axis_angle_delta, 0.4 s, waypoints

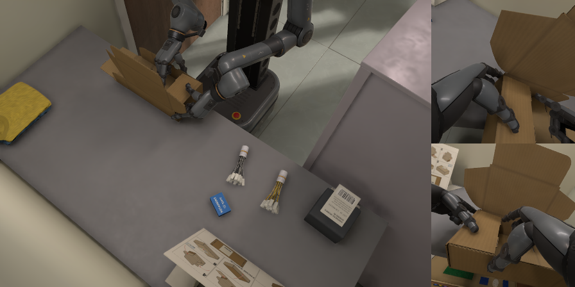R 468 18 78, 30 35 -89, 95 -16 26, 70, tips 17 -12 121, 29 105 124, 6 44 75, -13 40 67. L 519 102 64, 2 -86 -51, -88 -25 39, 75, tips 16 16 119, 29 -105 124, 6 -44 75, -13 -40 67. Base. Camera 1023 600 1146, -37 -26 -89, -59 81 1

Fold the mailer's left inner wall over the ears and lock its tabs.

right position: 0.2 1.1 0.1; rotation: -0.20 -0.42 0.88 13.2; gripper: 5.4; thumb: 0.1 0.5 0.1; index: 0.0 0.0 0.0; middle: 0.0 0.0 0.0; ring: 0.0 0.0 0.0
left position: -0.1 -0.1 -0.2; rotation: 0.27 0.71 -0.65 0.3; gripper: 7.2; thumb: -0.1 0.0 0.0; index: 0.0 0.5 0.2; middle: 0.0 0.0 0.0; ring: 0.0 0.0 0.0
base: 0.0 0.0 0.0
